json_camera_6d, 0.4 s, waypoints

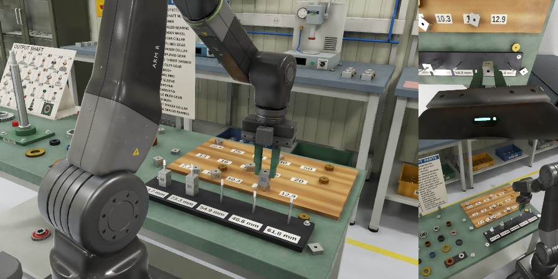R 127 70 810, -2 93 37, 91 17 -38, 24. Base. Camera 468, 2 -93 -37
{"arm": {"position": [0.127, 0.070, 0.810], "rotation": [0.413, -0.329, 0.849, 0.910, 0.174, -0.376], "gripper": 0.024}, "base": [0.000, 0.000, 0.000]}

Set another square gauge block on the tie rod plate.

{"arm": {"position": [0.179, 0.078, 0.760], "rotation": [0.492, -0.309, 0.814, 0.870, 0.199, -0.450], "gripper": 0.000}, "base": [0.000, 0.000, 0.000]}
